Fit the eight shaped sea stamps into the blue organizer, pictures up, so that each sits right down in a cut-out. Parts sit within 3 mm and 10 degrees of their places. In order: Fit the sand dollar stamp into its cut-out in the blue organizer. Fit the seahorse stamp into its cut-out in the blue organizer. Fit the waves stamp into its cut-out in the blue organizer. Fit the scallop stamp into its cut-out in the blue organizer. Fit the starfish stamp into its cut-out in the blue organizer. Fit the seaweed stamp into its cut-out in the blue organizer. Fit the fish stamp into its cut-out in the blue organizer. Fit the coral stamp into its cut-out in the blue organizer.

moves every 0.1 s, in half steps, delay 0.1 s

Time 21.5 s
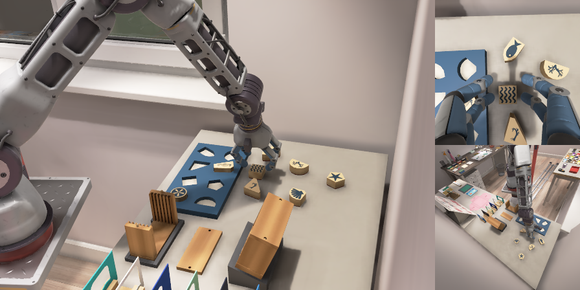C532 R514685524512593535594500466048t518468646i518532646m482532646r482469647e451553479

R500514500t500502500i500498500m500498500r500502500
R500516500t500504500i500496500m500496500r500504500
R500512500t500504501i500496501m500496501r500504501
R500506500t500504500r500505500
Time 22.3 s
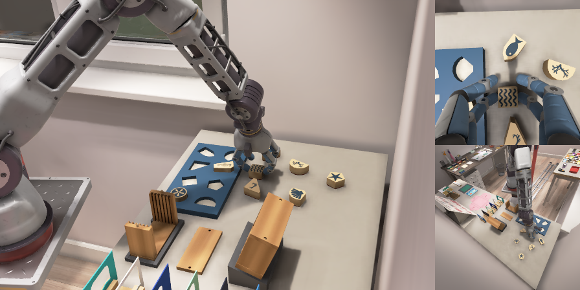C532 R514689524513593535594500466029t518477646i518522646m482524646r482476646e453555479

R500498500
R500484500
R496468499
R478454497499494497500
R451448494499486497500
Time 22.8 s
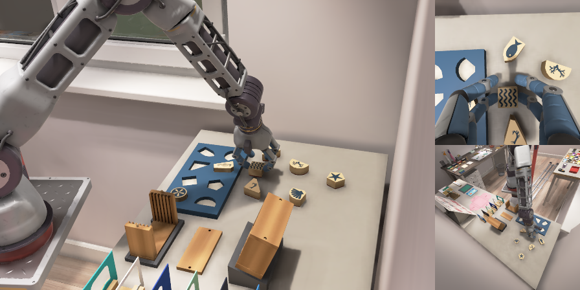C532 R513685524513593535594500466027t518477646i518520645m482524646r482476646e451553479

R418460489501476498500
R393480484501470498500
R381496483500466500500
R380504485498466499500
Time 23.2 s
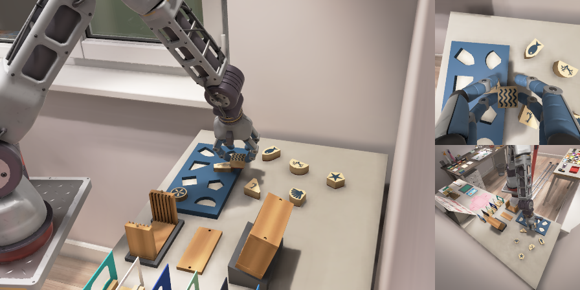C532 R498678522509592538598498481027t518477646i518520645m482524646r482476646e441544476

R389512483499468502500
R402516485499470502500
R427522490498478503500
R450522493498484503500
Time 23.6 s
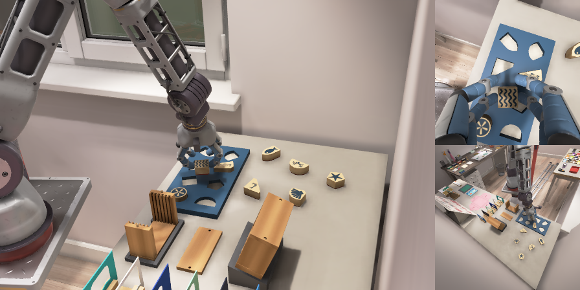C532 R475679518501592538600498504027t518477646i518520645m482524646r482476646e433538475

R474518495
R491512499501496503500
hold
hold
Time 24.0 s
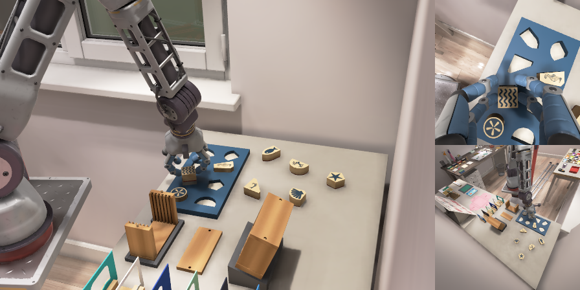C532 R467683517496593537599499511027t518477646i518520645m482524646r482476646e434539476

hold
R500502500
R500506500500502500500
R500508500
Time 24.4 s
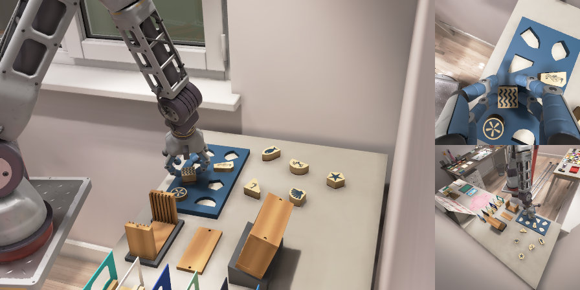C532 R468683517496593537599500511027t518477646i518520645m482524646r482476646e435539476

R500508500
R500508500
R500510500
R500510500
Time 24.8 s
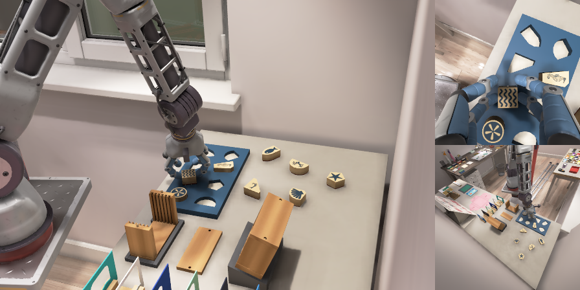C532 R467685517496593537599500511027t518477646i518520645m482524646r482476646e436540477

R500508500
R500506500
R501504498
R501504498i500501500m500496499r500504499
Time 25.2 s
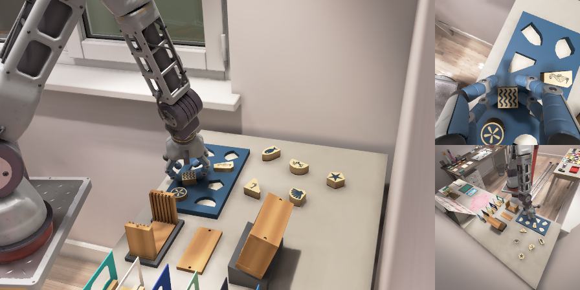C532 R467687517496593537599500511027t518477646i518520645m482524646r482476646e437542477

R500502500t500496501i500505501m500501500r500499500
Rt500492501i500510501m500505500r500494500
Rt500492500i500510501m500507500r500493500
Rt500495500r500494500
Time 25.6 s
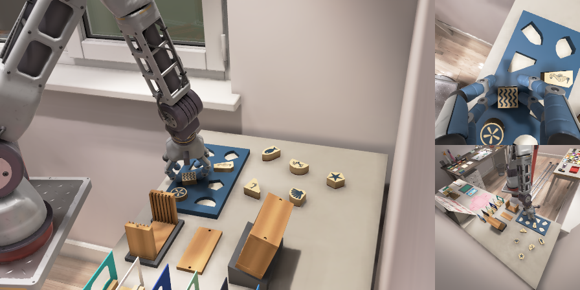C532 R468687517496593537599500511038t518472646i518526646m482527646r482473646e437542477

Rm500503500
hold
hold
R500484500
R504468498500502500500t500498500i500503500m500502500r500498500
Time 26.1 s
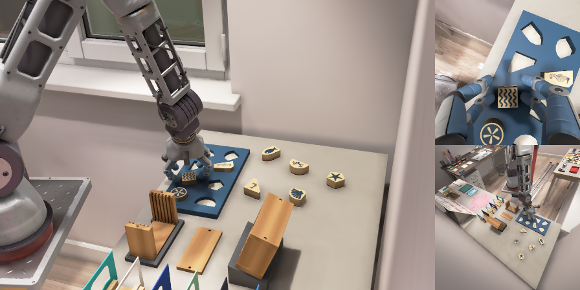C532 R468687517496593537599500511046t518469646i518531646m482531646r482469646e437542477

R527456489501508498500t500497500m500503500
R557454480501518498500
R587462471501526498500
R604476466500530500500
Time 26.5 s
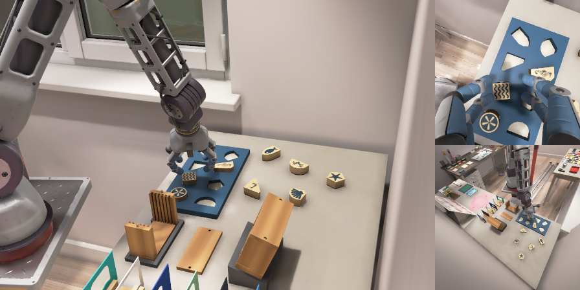C532 R473679515499592538600499504051t518466646i518533646m482533646r482467646e433538473

R614490463499532502500
R617494463499532502500
R618500461496530502500
R618504461494530501500
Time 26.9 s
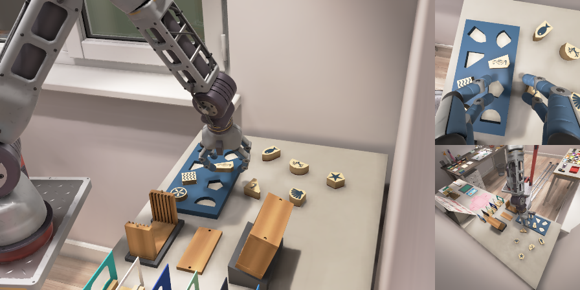C532 R497676508507593537598500482051t518466646i518533646m482534646r482467646e440541468

R617508463496530499500
R612512462496528499500
R603520465494526501500
R590526469494524501500
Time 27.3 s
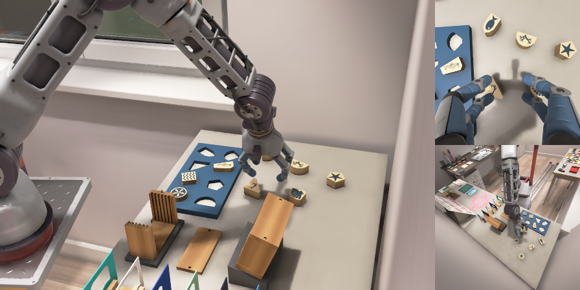C532 R521677500513594532592500462052t518466646i518533646m482534646r482467646e451549465

R567528480496518499500
R543528486497510501500
R522522493
R507514497500502500500
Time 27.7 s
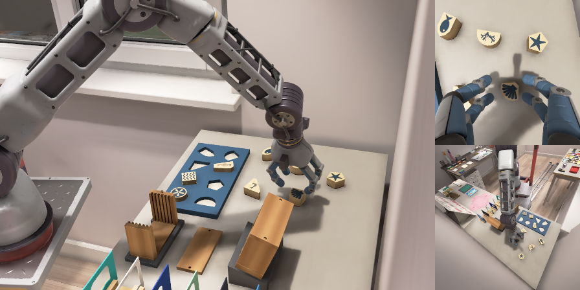C532 R536683495515595527587500450052t518466646i518533646m482534646r482467646e460558464

hold
hold
hold
R502502508
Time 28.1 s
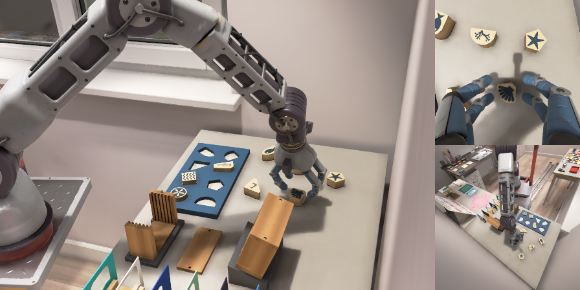C532 R537685494515595527586500449052t518466646i518533646m482534646r482467646e461559464

R503506514498500499500t500501500i500499500m500499500r500501500
R502510511t500502500i500497500m500497500r500503500
R501510503t500504499i500494499m500494499r500506499
R500514500t500502500i500498500m500498500r500502500
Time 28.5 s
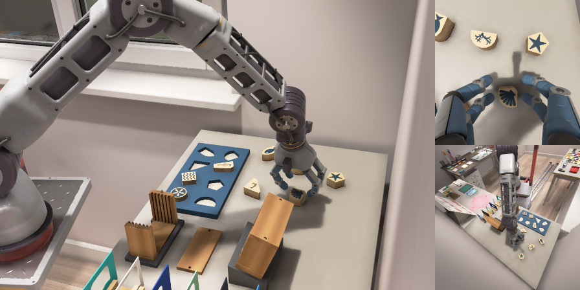C532 R537686496516595526586500449049t518467646i518532646m482532646r482468646e461560466

R500516500t500504501i500496501m500496501r500504501
R500512500t500504501i500496501m500496501r500503501
R500506500t500504500r500504500
Rt500501500i500499500m500498500r500501500
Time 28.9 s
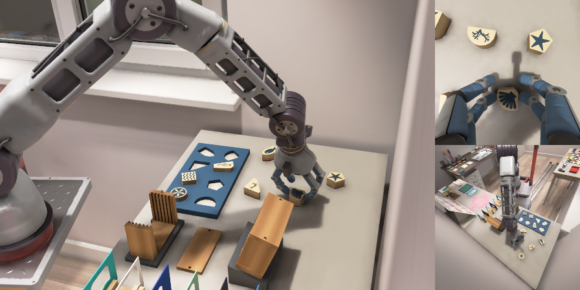C532 R537689496516595526586499449039t518472647i518527647m482528647r482473647e462562466

Rt500505499i500494499m500493499r500507499
Rm500493498
Ri500494498m500493498
R500496500i500497499
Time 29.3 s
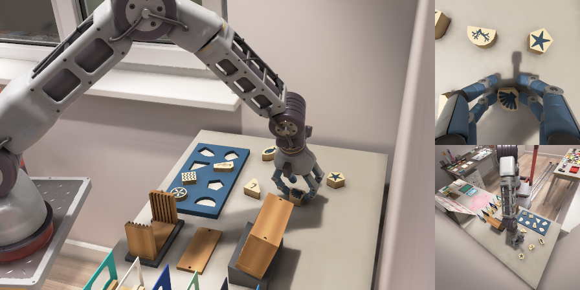C532 R537689496516595526586499449029t518477646i518522646m482526647r482474647e462562466

R500484500t500499501i500503501m500498500r500502500
R496470502
R482458524497508501500
R464454550494518501500m500497500r500504499
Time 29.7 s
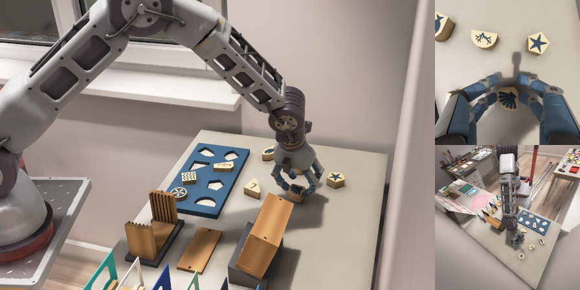C532 R537685497516595526586499449031t518476647i518523646m482526647r482474647e461560466

R443462578494526501500m500496500
R433476590494530501500m500496499
R425486597494532501500m500495499r500505499
R425492597498534499500
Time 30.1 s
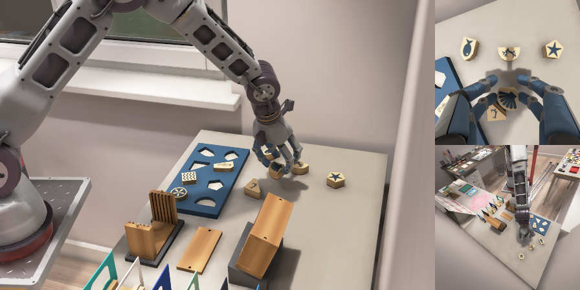C532 R525678513520596518575497434032t518476647i518524647m482526647r482474647e451552475

R424500596501534498500m500495499
R425506594504532498500r500506499
R431510589507528497500m500494498
R439514577507526497500
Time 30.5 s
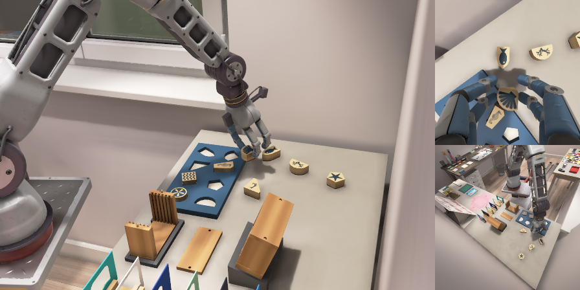C532 R509678532525596514558497418032t518476647i518524647m482526647r482474647e441548487

R452522557506520499500r500506498
R469524539504512501500m500494498r500507498
R485518519503506502500m500493498
R496510507r500507498
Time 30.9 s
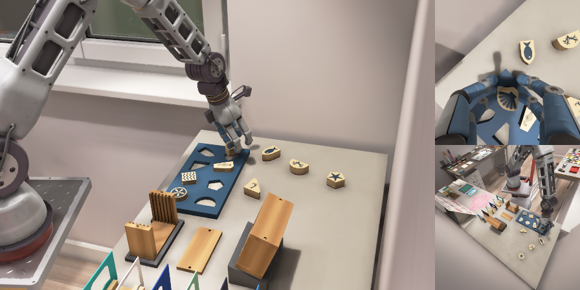C532 R500682543528595514547499412032t518476647i518524647m482526647r482475647e437550495

hold
R500502500m500492498r500508498
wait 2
R500502500499500502500m500491498
R499506502r500509498
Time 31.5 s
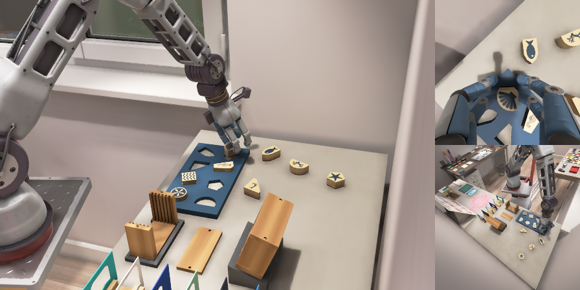C532 R500683544527595514547500412032t518476647i518524647m482525647r482475647e437550496

R499508502499500502500
R499510502
R500510500m500490498
R500510500r500510498
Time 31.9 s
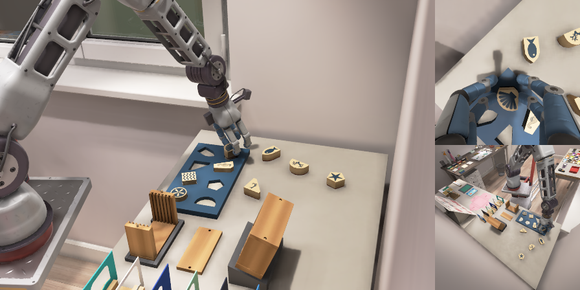C532 R500685544526596513547500412032t518476647i518524647m482525647r482475647e438551497

R500510500
R500510500m500490498
R500508500
Rm500489498r500511497
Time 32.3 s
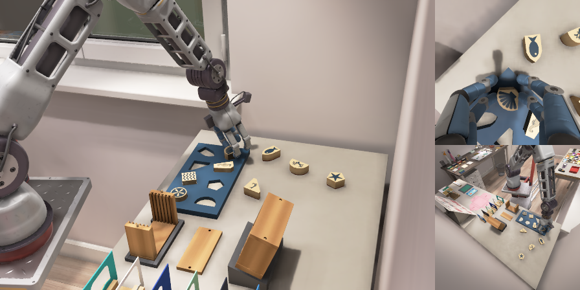C532 R500687544526596513547500412032t518476647i518524647m482525647r482475647e439553498

R500504500t500497500i500503500m500492498r500508498
Rt500493500i500507500m500497498r500503498
Rt500492500i500509500m500500498r500500498
R500500500t500494500m500502498r500498498
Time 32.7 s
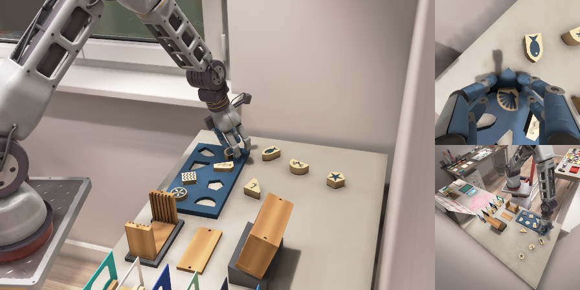C532 R500688544526596513547500412038t518473647i518527647m482525647r482475647e439553498

Rm500503499r500498499
Ri500501500m500503500r500497500
Rm500504501r500495501
Rm500504501
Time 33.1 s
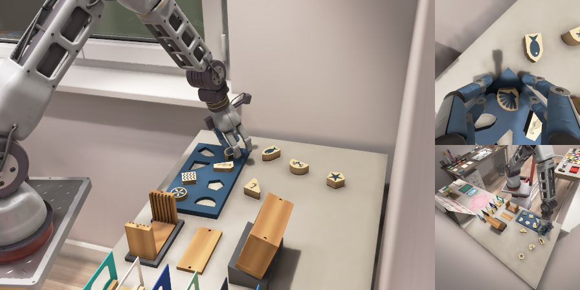C532 R500688544526596513547500412050t518467647i518533647m482528645r482472645e439553498

Rr500496501
R500494500
R500480500m500501500
R512468493500502500500t500503500i500497500m500498500r500503500
